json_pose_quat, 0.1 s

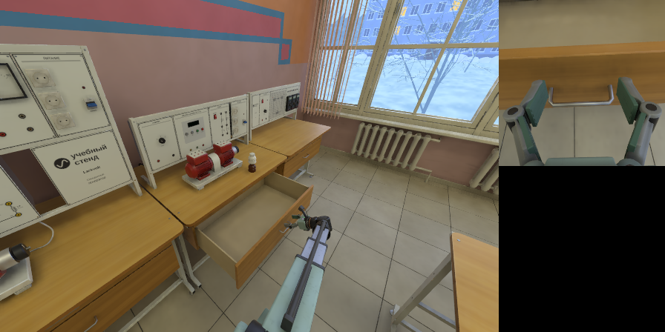R 364 -677 175, 86 0 -51, -1 -100 0, 80. Camera 14 102 1064, 56 -65 -51, -75 -66 0
{"arm": {"position": [0.364, -0.677, 0.175], "rotation": [0.001, 0.868, -0.003, 0.496], "gripper": 0.080}}

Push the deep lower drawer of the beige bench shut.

{"arm": {"position": [0.396, -0.673, 0.152], "rotation": [0.000, 0.857, 0.000, 0.516]}}
